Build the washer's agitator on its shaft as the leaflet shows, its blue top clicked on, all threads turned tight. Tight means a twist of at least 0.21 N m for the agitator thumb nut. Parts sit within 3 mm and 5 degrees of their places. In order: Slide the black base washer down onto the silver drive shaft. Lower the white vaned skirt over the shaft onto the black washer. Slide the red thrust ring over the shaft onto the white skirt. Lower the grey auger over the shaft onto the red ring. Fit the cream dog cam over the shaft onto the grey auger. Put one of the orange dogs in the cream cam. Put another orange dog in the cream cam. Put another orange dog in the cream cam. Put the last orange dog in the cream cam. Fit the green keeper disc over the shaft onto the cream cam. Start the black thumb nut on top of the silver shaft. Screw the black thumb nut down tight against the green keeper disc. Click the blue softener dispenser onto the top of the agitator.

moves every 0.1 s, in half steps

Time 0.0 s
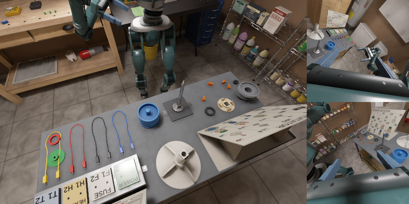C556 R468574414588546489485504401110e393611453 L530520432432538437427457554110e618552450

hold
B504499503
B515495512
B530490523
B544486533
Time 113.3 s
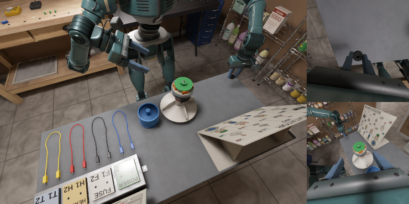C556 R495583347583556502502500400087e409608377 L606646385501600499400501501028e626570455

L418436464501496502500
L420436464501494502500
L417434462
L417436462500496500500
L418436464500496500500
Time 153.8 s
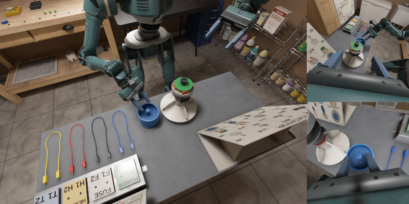C556 R489637334555575464444500417045e408621403 L560583370433557452442501582087e627563463

hold
L502500501501498502500
hold
hold
hold
R510520491
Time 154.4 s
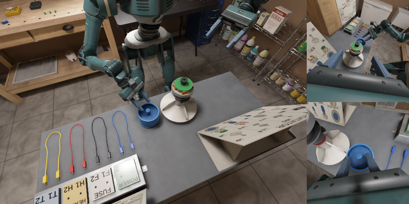C556 R489638334555575464444500417045e408621403 L561583370433556451441500580087e627563465

R521540484501502502500
R523548484
R519542487
R514538490
R512534491
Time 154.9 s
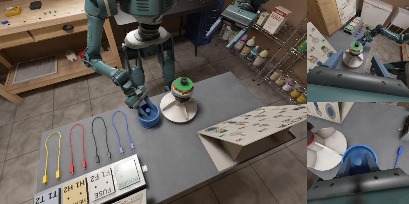C556 R494649330554576463444500417045e413624403 L560583370433556451441500580087e627563465

R507522494
hold
hold
R501500502500500500466
hold
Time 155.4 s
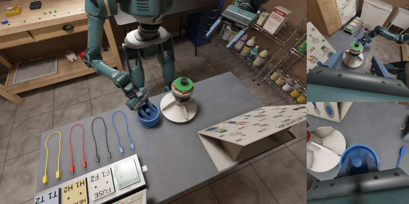C556 R495651329554576463444500417037e414624403 L560583370433556451441500580087e627563465

R500500500
hold
hold
hold
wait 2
R502472499
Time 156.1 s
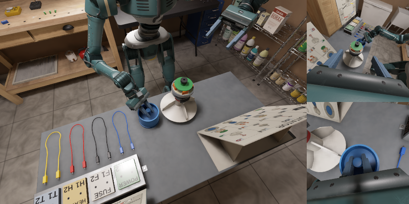C556 R495651329554576463444500417023e414624403 L560583370433556451441500580087e627563465

R504442501500496500500e504496482
R509414504499492498500
R514402507499486498500
R516394506500484500500
R519390507500482500500
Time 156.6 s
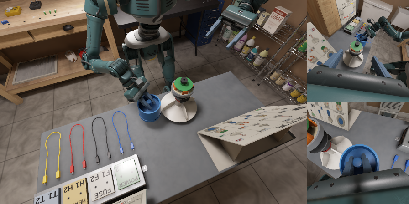C556 R497633330557576467450500414023e415621393 L560583370433556451441500580087e627563465

R521390509500482500500e526474433
R519392509500482500500e531472432
R522394511500480500500e535466430 Le500494500
R523394510500480500500e539460429
R533396514499480498500e536444424
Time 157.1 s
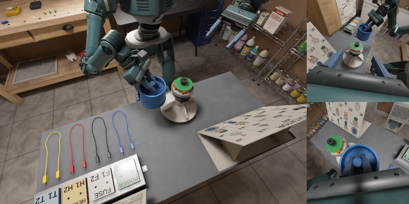C556 R503602333561576478466500406023e423612375 L560583370433556451441500580087e627562465

R544402519500478500500e520426420
R561418525500476500500e528426428 L500500500
R575438532500476500500
R589474538499478498500
R596500541499480498500
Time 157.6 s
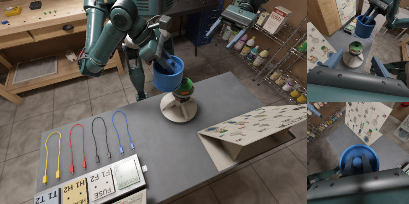C556 R517584339564576489484500401023e435598360 L560583370433556451441500580087e627562465

R588516536500482500500
R575522532500486500500
R549532520499492498500
R524542512499496498500e509526518
R507544502
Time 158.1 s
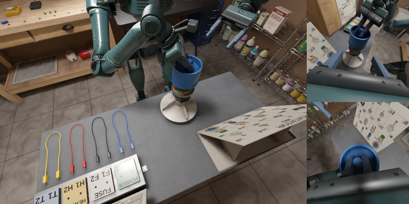C556 R536591347565576497497499400023e445600361 L561583370433556451441500580087e627562465

R501538502
R498524501
hold
hold
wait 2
R500516500501498502500
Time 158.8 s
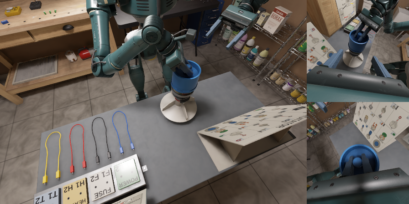C556 R536597348565576497497499400023e444603363 L560583370433556451441500580087e627562465

R500532500
R498538501
R498530501
R501526502
R500524500
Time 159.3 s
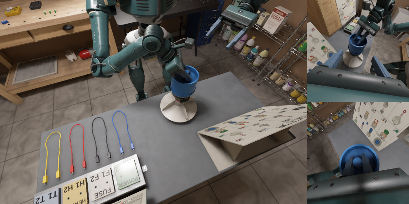C556 R536604348565576498498499400023e441606365 L560583370433556451441500580087e627562465

R500524500
hold
hold
hold
R500528500
R500534500
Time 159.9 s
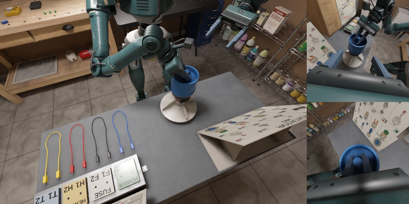C556 R535604348565576498498499400023e441606365 L560583370433556451441500580087e627562465

R500538500
R500540500
R502540499
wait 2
R500526500
R500512500
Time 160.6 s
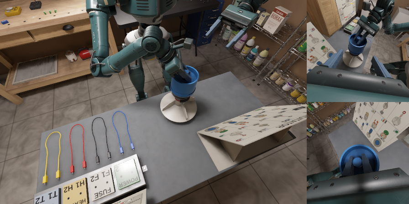C556 R536604348566575498498499400023e440606366 L560583370433556451441500580087e627562465

R500502500
R500494500
R499492502
hold
hold
R500494500
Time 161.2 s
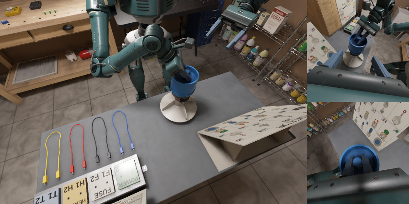C556 R536604348565576498498499400023e441606365 L561583370433556451441500580087e627562465

hold
hold
R498496501
R498500501
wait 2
R500500500501500502517
Re507504502
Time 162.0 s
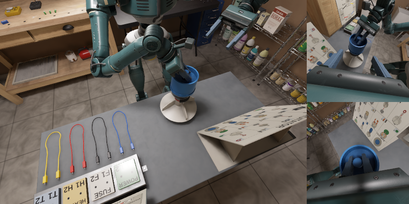C556 R536603348564576498498500400029e441605365 L560583370433556451441500580087e627562465

hold
hold
hold
hold
R484482500
R465460501
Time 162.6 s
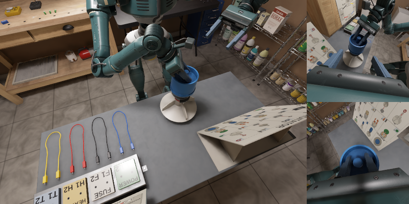C556 R535602348564577498498500400040e442605365 L561583370433556451441500580087e627562465

R452448500499500498500
R447448502501500496513
R436454501502498491500
R423460498500498485524
R410468497501496479500e420516532
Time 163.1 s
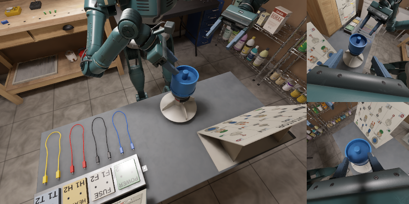C556 R519590348569573499498500400062e430603364 L561583370433556451441500580087e627562465

R406470496500496477520e416520543
R412476497500496477500
R422478496501496479510
R439484498500496484500
R456488499501496489500
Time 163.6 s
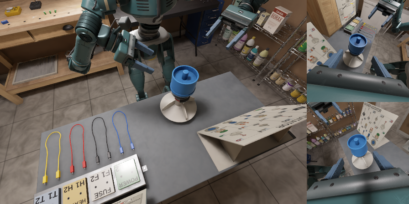C556 R498583347581558502502500400088e411607375 L560583370433556451441500580087e627562465

R477494500500498494500
hold
hold
hold
hold
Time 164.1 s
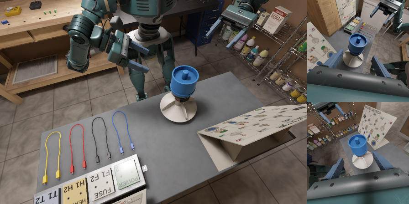C556 R495582347583556502503500400088e409607377 L560583370433556451441500580087e627562465

hold
hold
hold
hold
hold
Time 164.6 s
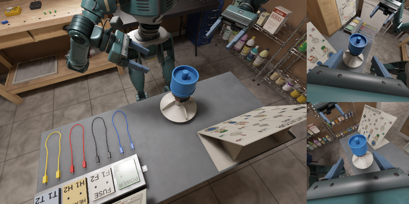C556 R495582347583556502503500400088e409607377 L560583370433556451441500580087e627562465

done
